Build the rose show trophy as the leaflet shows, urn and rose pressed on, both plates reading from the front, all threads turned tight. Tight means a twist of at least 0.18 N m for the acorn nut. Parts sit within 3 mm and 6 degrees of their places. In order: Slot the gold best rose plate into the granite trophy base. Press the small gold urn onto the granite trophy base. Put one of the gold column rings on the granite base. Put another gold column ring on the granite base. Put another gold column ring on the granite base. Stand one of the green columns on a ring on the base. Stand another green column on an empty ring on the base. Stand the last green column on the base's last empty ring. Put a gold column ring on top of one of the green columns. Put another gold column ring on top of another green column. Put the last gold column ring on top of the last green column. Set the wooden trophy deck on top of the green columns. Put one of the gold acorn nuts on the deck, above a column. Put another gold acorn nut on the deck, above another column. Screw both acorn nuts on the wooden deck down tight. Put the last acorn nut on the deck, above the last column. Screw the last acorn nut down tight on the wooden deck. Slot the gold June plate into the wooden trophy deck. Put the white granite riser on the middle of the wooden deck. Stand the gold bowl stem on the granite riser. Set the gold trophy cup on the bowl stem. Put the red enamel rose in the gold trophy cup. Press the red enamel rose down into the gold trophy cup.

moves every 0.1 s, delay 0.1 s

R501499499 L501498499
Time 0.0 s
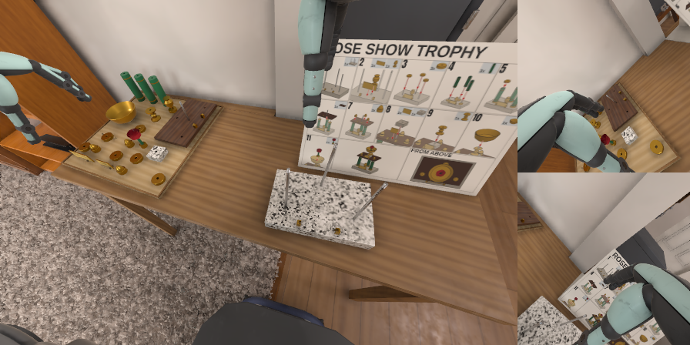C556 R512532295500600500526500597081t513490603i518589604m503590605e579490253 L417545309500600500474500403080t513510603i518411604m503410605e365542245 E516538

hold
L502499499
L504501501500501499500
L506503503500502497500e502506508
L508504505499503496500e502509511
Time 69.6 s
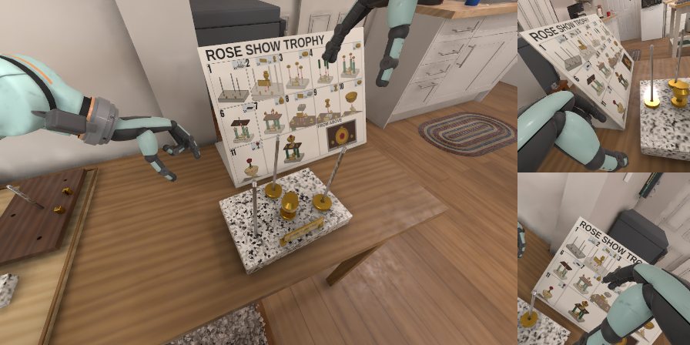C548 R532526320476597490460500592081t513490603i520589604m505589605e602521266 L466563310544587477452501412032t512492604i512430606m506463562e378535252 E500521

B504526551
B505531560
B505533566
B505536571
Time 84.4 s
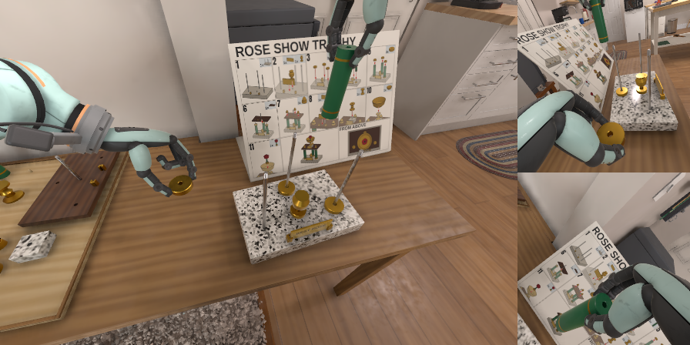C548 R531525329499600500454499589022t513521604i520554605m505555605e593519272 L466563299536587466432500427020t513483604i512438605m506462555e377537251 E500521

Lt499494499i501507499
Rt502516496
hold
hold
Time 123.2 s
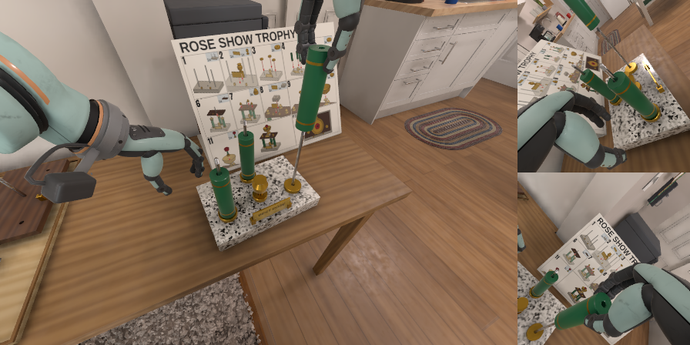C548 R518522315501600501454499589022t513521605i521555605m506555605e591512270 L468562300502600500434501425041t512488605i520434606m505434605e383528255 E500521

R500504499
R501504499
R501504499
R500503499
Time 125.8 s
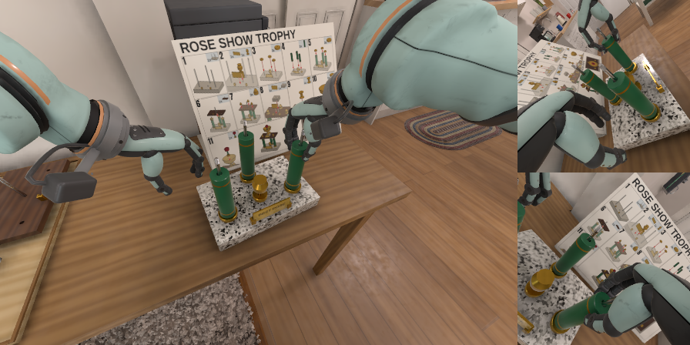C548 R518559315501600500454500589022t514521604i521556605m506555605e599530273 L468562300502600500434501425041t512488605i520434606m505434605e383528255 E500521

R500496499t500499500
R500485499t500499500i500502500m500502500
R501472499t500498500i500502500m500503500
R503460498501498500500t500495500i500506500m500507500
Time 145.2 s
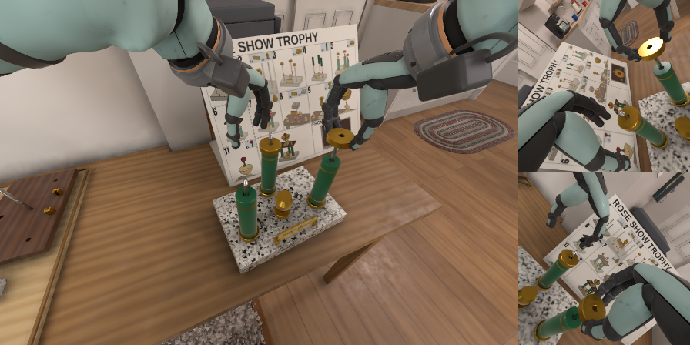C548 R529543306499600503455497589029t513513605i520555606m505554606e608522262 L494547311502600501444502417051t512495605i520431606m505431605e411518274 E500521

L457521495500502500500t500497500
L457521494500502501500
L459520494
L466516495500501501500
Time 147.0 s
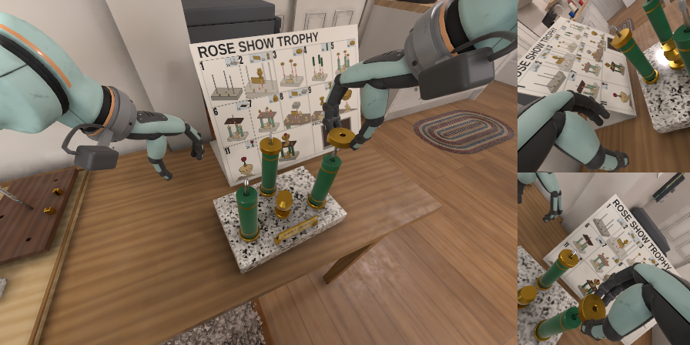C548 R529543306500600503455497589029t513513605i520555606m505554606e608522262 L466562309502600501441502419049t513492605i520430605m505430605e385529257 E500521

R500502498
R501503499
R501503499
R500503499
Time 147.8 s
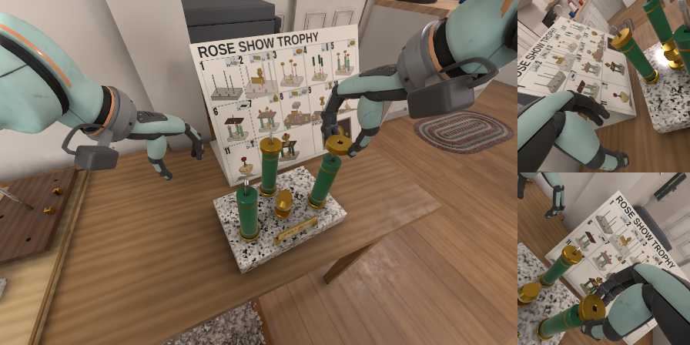C548 R529546306500600503455497589029t513513605i520555606m505554606e609523262 L466562309502600501441502419049t513492605i520430605m505430605e385529257 E500521

R500503498t500516498
R500504498
R500504499
R501503499
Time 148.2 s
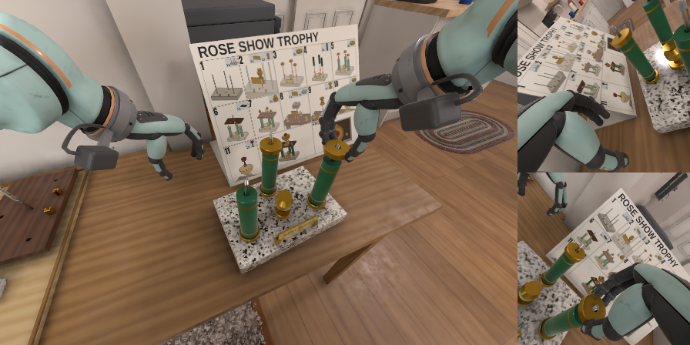C548 R529549305500600503455497589029t513513605i520555606m505554606e609524262 L466562309502600501441502419049t513492605i520430605m505430605e385529257 E500521

R500503499
R500503499
R500504499
R500504499
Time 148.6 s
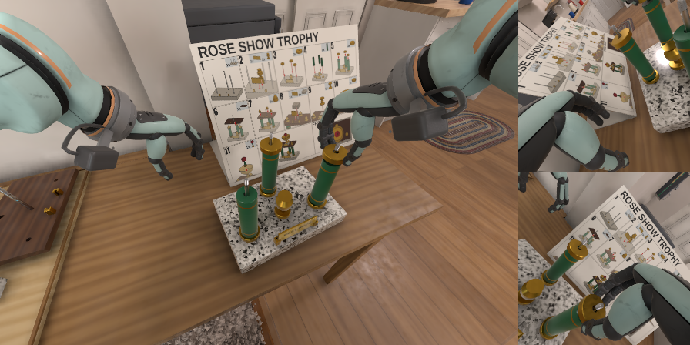C548 R529551306499600503455497589029t512513605i520555606m505554606e609525262 L466562309502600501441502419049t513492605i520430605m505430605e385529257 E500521

R500503498
R500502498
R501500499
R501499499
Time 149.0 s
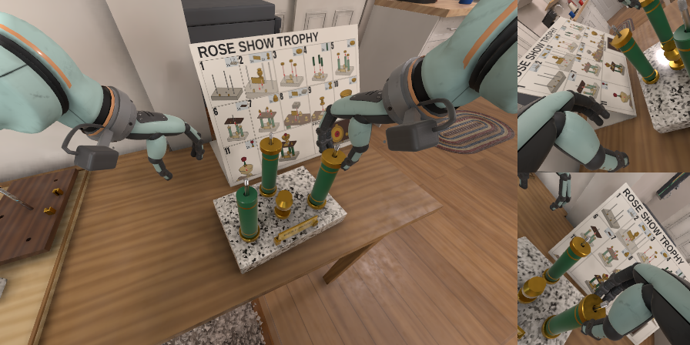C548 R529553305499600503455497589029t512513605i520555606m505554606e610526262 L466562309502600501441502419049t513492605i520430605m505430605e385529257 E500521

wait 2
Rt501508499i499495499m500497499
R500498499t500499500i500499500m500499500
Ri500501500m500501500
R501496499t500499500i500502500m500502500
R501486499t500499500i500502500m500502500
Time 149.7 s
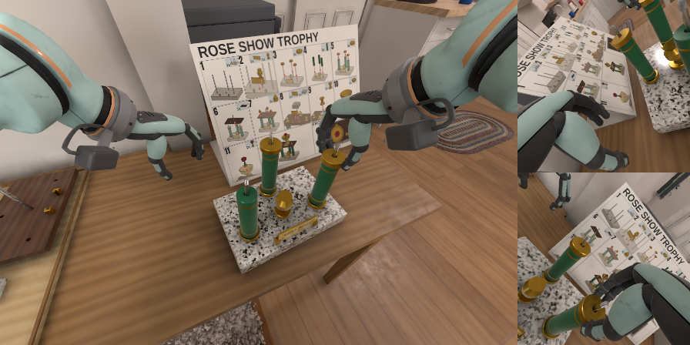C548 R529553306500600503455497589032t512511605i520556606m505555606e610526262 L466562309502600501441502419049t513492605i520430605m505430605e385529257 E500521

R500475499501499500500t500498500i500503500m500503500
R500472504502496499500t500494499i500510499m500512499
R500475511502492497500t500493499i500512499m500514499
R500485517503488495500t500497500
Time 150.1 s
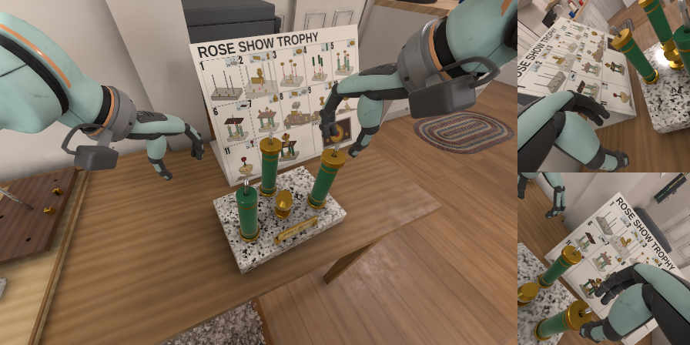C548 R529544307500600505453496588038t512509605i520561606m505560606e608523262 L466562309502600501441502419049t513492605i520430605m505430605e385529258 E500521

R501494521504485495500t500501500m500505500
R502497522504484495500
R502497521504484494500
R501497520505484494500
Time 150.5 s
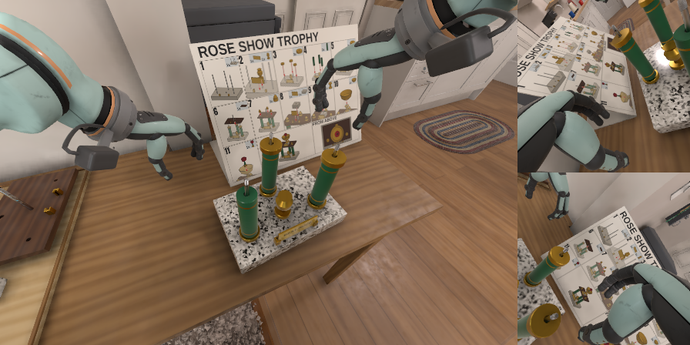C548 R530541316506599510434497575051t512507604i520570605m505570605e605525266 L466562309502600501441502419049t513492605i520430605m505430605e385529257 E500521

R501497520505484494500
R501497520504485494500
R501498518504487495500
R501498510503492497500
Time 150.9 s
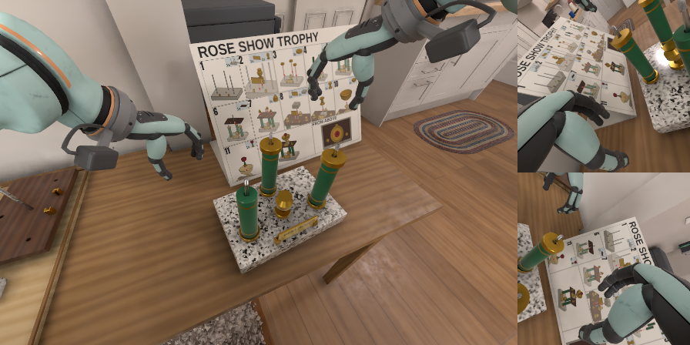C548 R531540326512598518418500557050t512508604i520570605m505570605e600528271 L466562309502600501441502419049t513492605i520430605m505430605e385529257 E500521

R500498502
hold
hold
L500499499
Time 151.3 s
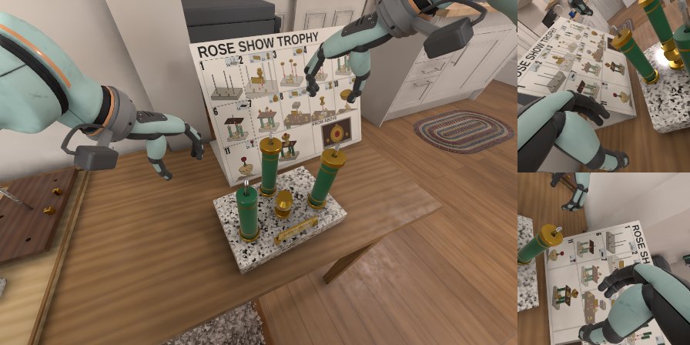C548 R531540329513597521414501551050t512508604i520570605m505570605e599529272 L466562309502600501441502419049t513492605i520430605m505430605e385529257 E500521

B498505503
B493515510
B488526518
B484535526
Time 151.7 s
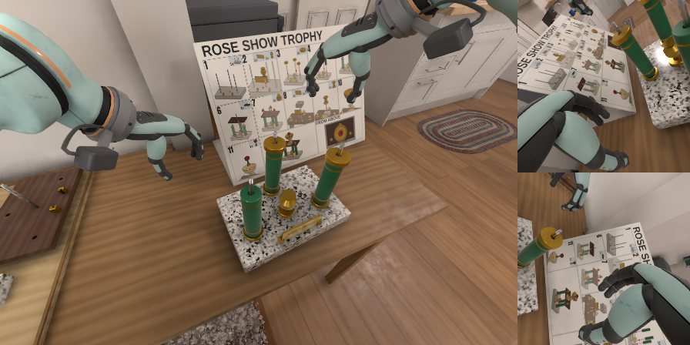C548 R530540329512597521414500551050t512508604i520570605m505570605e597529271 L466562308501600501441501419049t513492605i520430605m505430605e383529256 E500521

B480543532
B476550536
B474554539
B473557541
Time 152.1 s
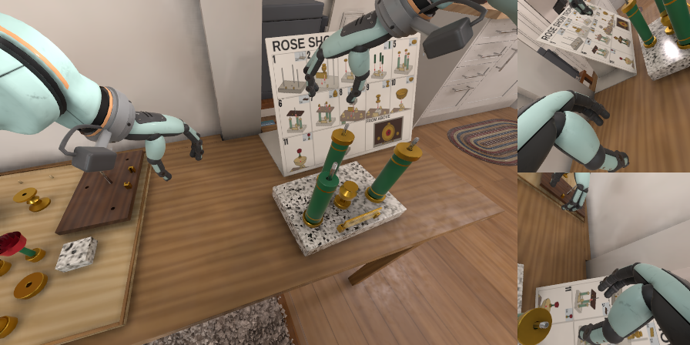C548 R530540328513597521414500551050t512508604i520570605m505570605e598529271 L466562308502600501441502419049t513492605i520430605m505430605e384529257 E500521

B473557542
B474555540
B475552538
B478547534
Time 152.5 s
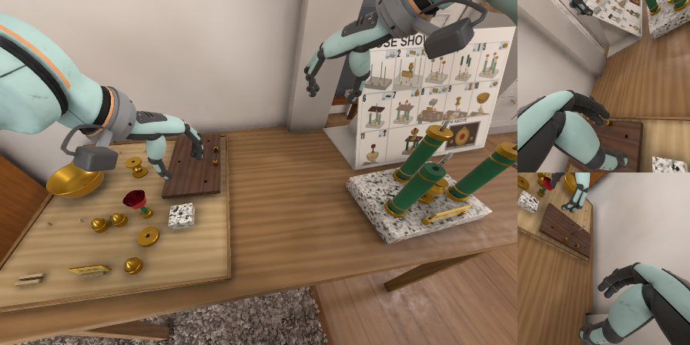C548 R531540329513597521414501551050t512508604i520570605m505570605e600529272 L466562308502600501441502419049t513492605i520430605m505430605e385529257 E500521

B482539528
B486531522
B490521515
B495510507
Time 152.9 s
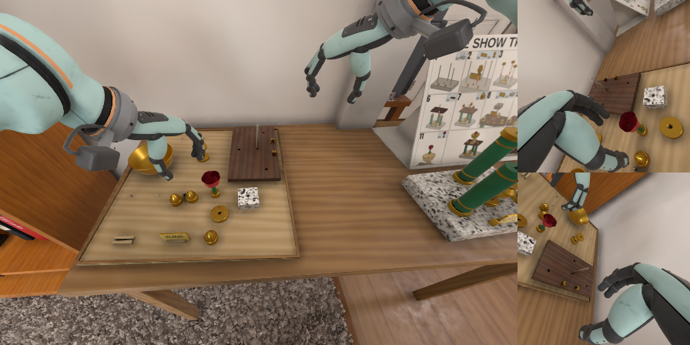C548 R531540329514597521414501551050t512508604i520570605m505570605e600530272 L467562309502600501441502419049t513492605i520430605m505430605e386529258 E500521

hold
hold
hold
hold
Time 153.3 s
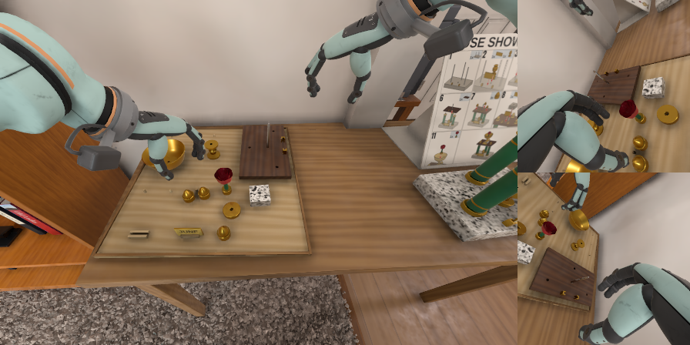C548 R531540329513597521414500551050t512508604i520570605m505570605e599530272 L466562309502600501441502419049t513492605i520430605m505430605e385529258 E500521

hold
hold
hold
hold
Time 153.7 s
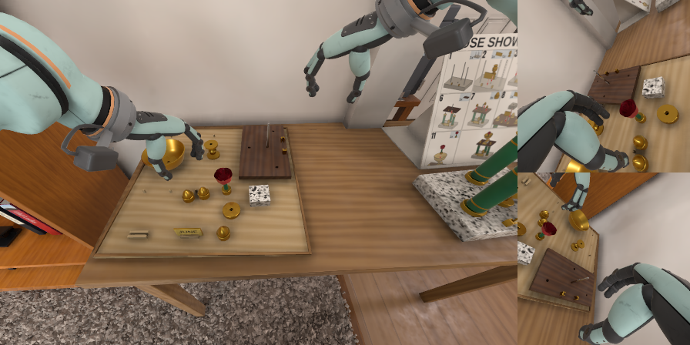C548 R531540329513597521414501551050t512508604i520570605m505570605e599529272 L466562309502600501441502419049t513492605i520430605m505430605e385529257 E500521

hold
Ri500501500m500501500 L505493497t500501500i500499500m500498500
Rt500494500i500506500m500507500 L513490495500501500500t500503500i500496500m500496500
Rt500489500i500512500m500512500 L524497491500502500500
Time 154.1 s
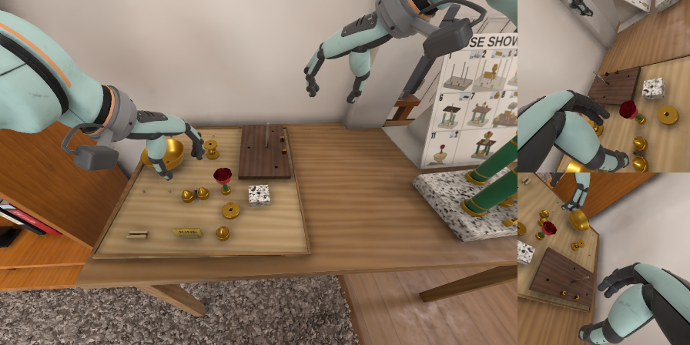C548 R531540329513597521414501551050t512508604i520570605m505570605e599529272 L467561308502600501441502419049t513492605i520430605m505430605e386529258 E500521

Rt501484499i500513500m500516500 L533509488501503500500
Rt501487499i500510500m500513500 L534518488501503500500
L529524489500503500500
Rt500497499i500504499 L518530492
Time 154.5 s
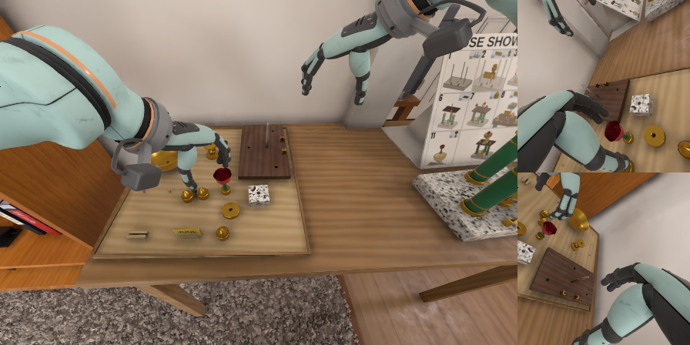C548 R531540329513597521414500551080t513493604i520585605m505586606e599529272 L479565304501600502438502422055t512494605i520426605m505426605e393529266 E500521

Ri500503499 L509533495
L503529498
L501522499
L500511499
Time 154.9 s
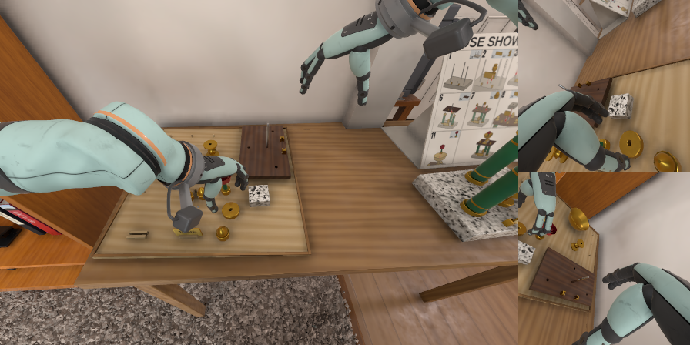C548 R531540329513597521414500551081t513490603i520589604m505589605e599529272 L485579302501600502437502422056t512495605i520426605m505426605e396537270 E500521

hold
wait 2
L500499499
hold
R499499499
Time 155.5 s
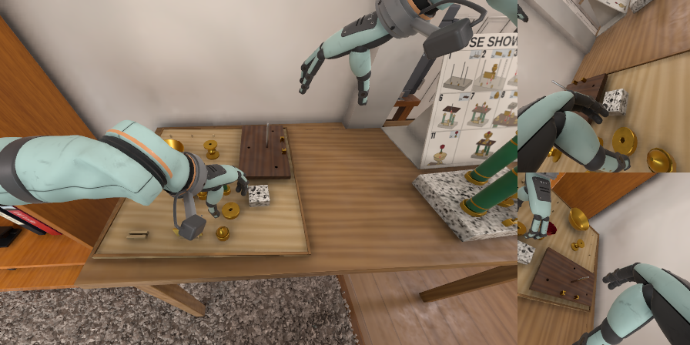C548 R531540329513597521414500551081t513490603i520589604m505589605e599529272 L485582302502600502437502422056t512495605i520426605m505426605e396539270 E500521

hold
hold
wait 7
R491503504501496499500 L500505499t500497500i500504500m500503500
R482508509502492497500 L500513499t500496500i500506500m500505500
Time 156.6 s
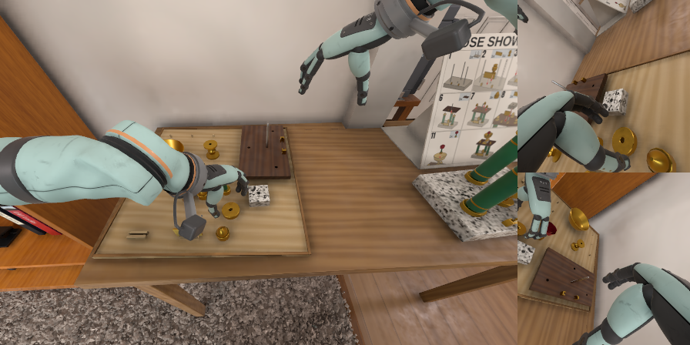C548 R530540329513597521414500551081t513490603i520589604m505589605e599530272 L485582302502600502437502422056t512495605i520426605m505426605e396539270 E500521

R475513513503489496500 L499516499t500495500i500506500
R470515515504486495500 L500514499t500496500i500506500m500505500
R469515515504485495500 L500508499t500496500i500505500m500505500
R469515516504485495500 Lt500496500i500505500m500505500
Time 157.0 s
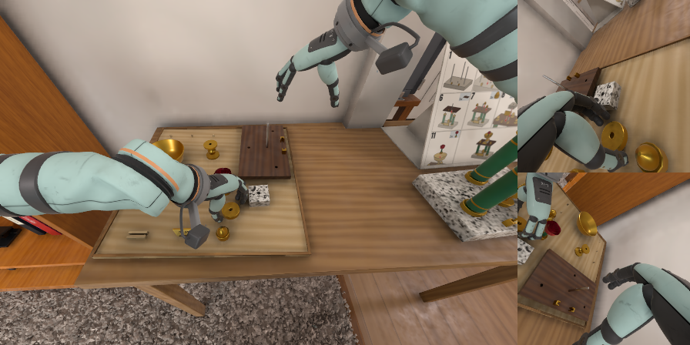C548 R520546335515595527407504536081t513490603i520589604m505589605e589533278 L485589302502600502437502422045t513490605i520433605m505431605e396543270 E500521

R469516516505486495500 Lt500496500i500505500m500505500
R469517517505486495500 Lt500496500i500504500m500505500
R469517517504485495500 Lt500495500i500504500m500505500
R471516515504486495500 Li500504500m500505500
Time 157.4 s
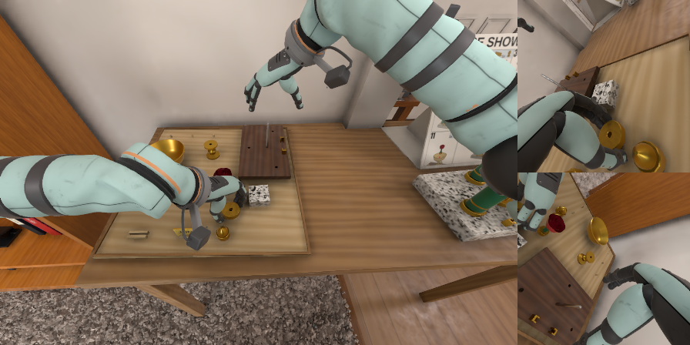C548 R506553343515592536402511515081t513490603i520589604m505589605e574538284 L485589302501600501437502422038t513489605i520439605m505438605e396543271 E500521

R479516511504490496500 Lt500495500i500504500m500505500
R488516506503494498500 Lt500494500i500504500m500505500
R496509502 Lt500499500i500504500m501500500
R500502500501499500500 Lt500495499i499500500m500501499
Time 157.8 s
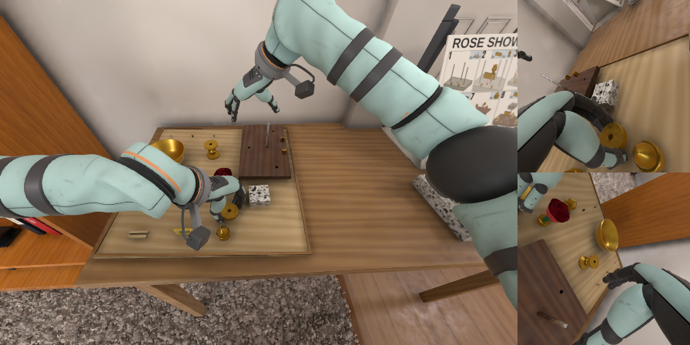C548 R496561349514590542401516499081t513490603i520589604m505589605e563542286 L485589302501600501437502422033t513488605i520443605m505443606e396543271 E500521

Lt500489498i499502499m500503498
L500497499t501484498i499504499m500506498
L500486500t501484497i499506498m500506498
L500472500t501487498m500507498
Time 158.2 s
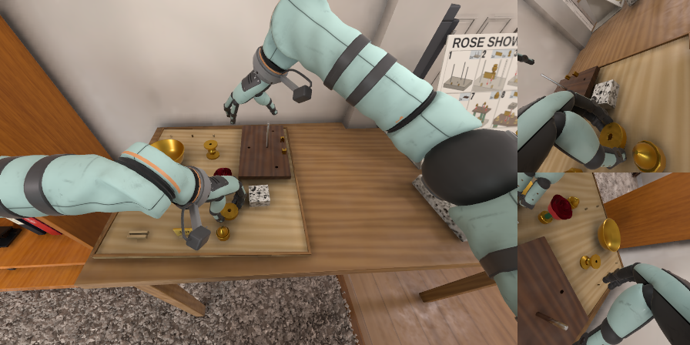C548 R496562349514589543401516499081t513490603i520589604m505589605e563542286 L485589302501600501437502422031t513486604i520443605m505443605e396543271 E500521

L495458500501499500500t501490499i500505499m500506498
L488452503501498500500
L475457508500496500500t501489498m500507498
L465466511499494500500t500490498m500506498
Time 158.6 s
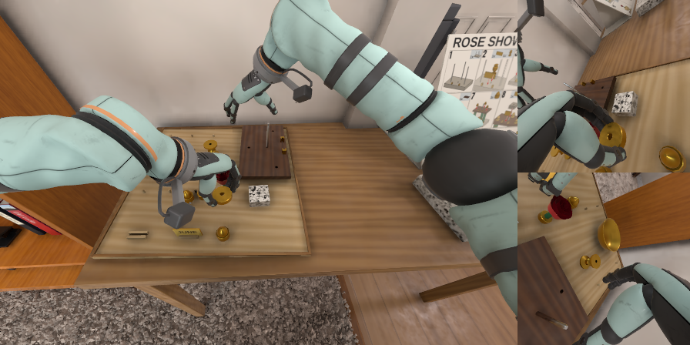C548 R496562349514589543401516499081t513490603i520589604m505589605e563542286 L482573303502600503438503421030t513486605i520443605m505443605e394534268 E500521

L466476511500494500500t500488498i499505499
L473484509500495500500t501487498i499506499m499507498
L485492504t501485498m499508498
L496497500500499501500t501487498i499505499m500507498
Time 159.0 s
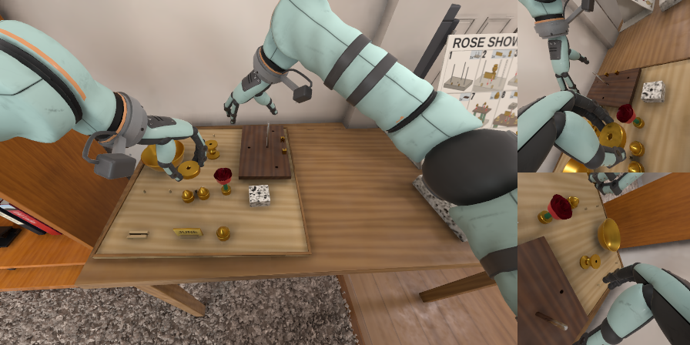C548 R496562349514589543401516499081t513490603i520589604m505589605e563542286 L468562308502600502445503417030t513486604i520444605m505443605e386529259 E500521

Lt501489498m500506498
Lt501490499i499504499
L501498499
hold
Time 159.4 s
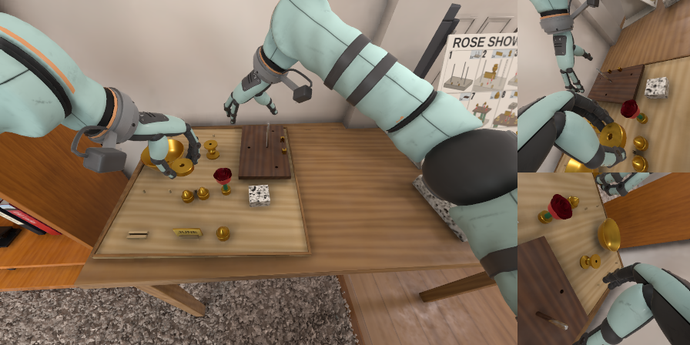C548 R496562349514589543401516499081t513490603i520589604m505589605e563542286 L466562308501600502446502416030t513486604i520444605m505443605e386529258 E500521

R501498498
hold
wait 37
R501507498
R501516498
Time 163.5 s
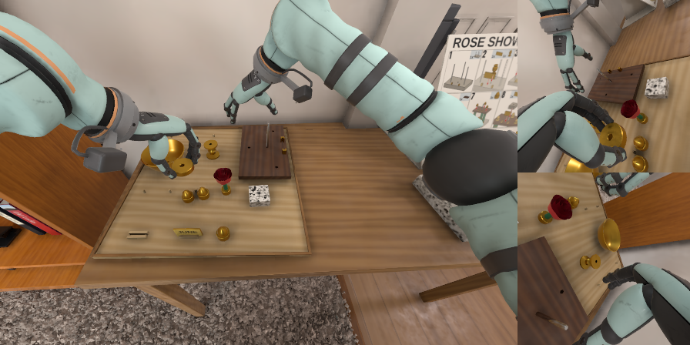C548 R496562349514589543401516499081t513490603i520589604m505589605e563542286 L467562308501600502446502416030t513486605i520444605m505443605e386529258 E500521

R502519499
R501521499
R501521499
R501521498
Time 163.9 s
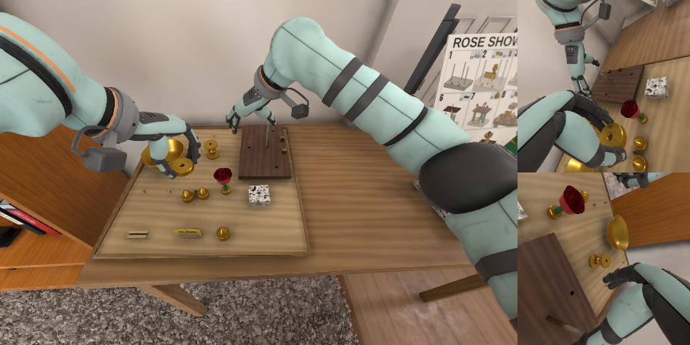C548 R496571349514589543401516499081t513490603i520589604m505589605e564548286 L467562308501600502446502416030t513486605i520444605m505443605e386529258 E500521

R501521498
R501520499
R501520499
R501518499
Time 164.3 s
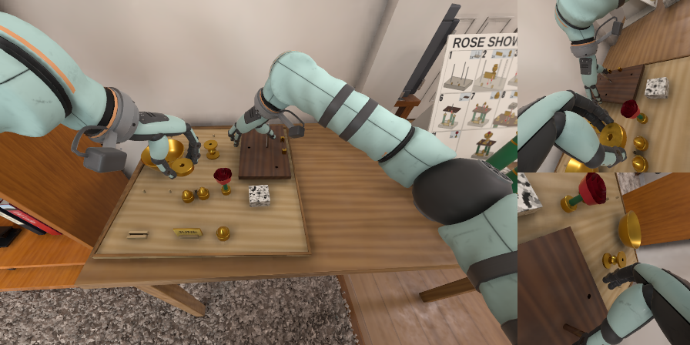C548 R496581349514589543401516499081t513490603i520589604m505589605e566554285 L467562308501600502446502416030t513486605i520444605m505443605e386529258 E500521

R501509498
R501502498
hold
hold
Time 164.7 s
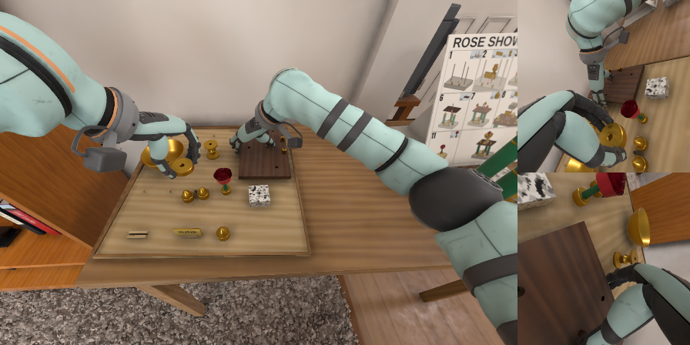C548 R497586349514589543401516499081t513490603i520589604m505589605e566557285 L467562308501600502446502416030t513486605i520444605m505443605e386529258 E500521

hold
Rt500510502i500492501m500495500
hold
Rt500509501i500493501m500495500
Rt500501500i500500501m500495500
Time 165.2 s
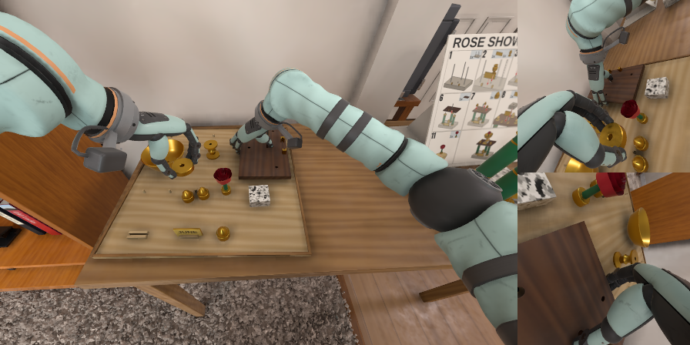C548 R496587349514589543401516499076t513496604i520584605m505585605e566557285 L467562308501600502446502416030t513486605i520444605m505443605e386529258 E500521

Rm500495500
Rt500502500i500498500m500501500
Rt500508501i500494500m500499500
Rt500514501i500493500m500497500
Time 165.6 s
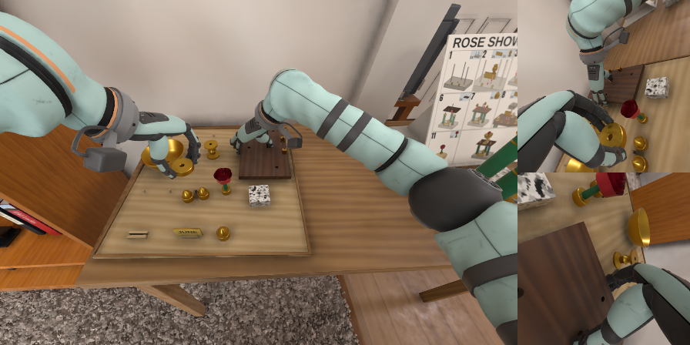C548 R496587349514589543401516499076t513496604i520584605m505583605e566557285 L467562308501600502446502416030t513486605i520444605m505443605e386529258 E500521

Rt499516501i499493501m500494500
hold
R500491499t499515501i499491501m500493500
R501480499
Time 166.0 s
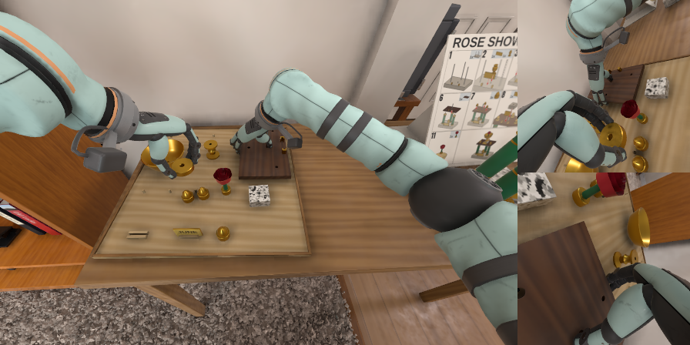C548 R496586349514589543401516499073t513498604i520584605m505583605e566557285 L467562308501600502446502416030t513486605i520444605m505443605e386529258 E500521

R507471496500504500500
R517464490500510500500 Lm500505499
R525462487500513500500
R530463486500515500500
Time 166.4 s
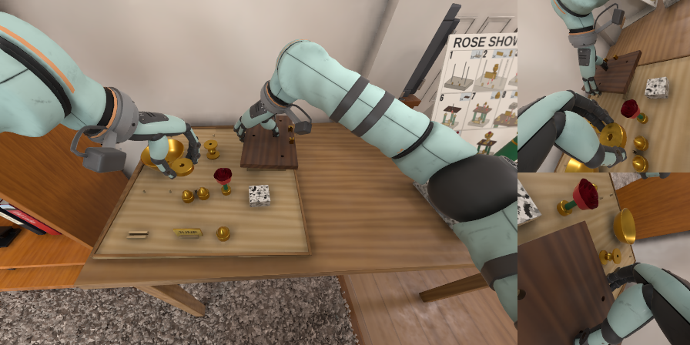C548 R501574346518589541402516508072t513498604i520583605m505583605e570551285 L467562308501600502446502416030t513486605i520444605m505443606e386529258 E500521

R532465486500517500500
R531465486499517500500
R531465486499517500500
R531465485500517499500e519473490
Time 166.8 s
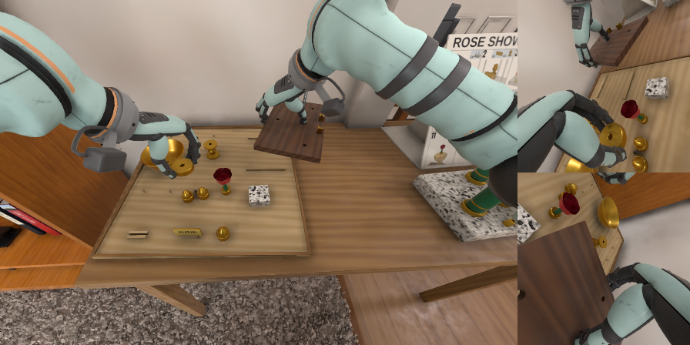C548 R515559340527590535407515533072t513498604i520583605m505583605e581541282 L466562308501600502446502416030t513486605i520444605m505443606e386529258 E500521

R532465485500517499500e518472488
R532464485499517500500
R531465486499517500500
R531465486499517500500
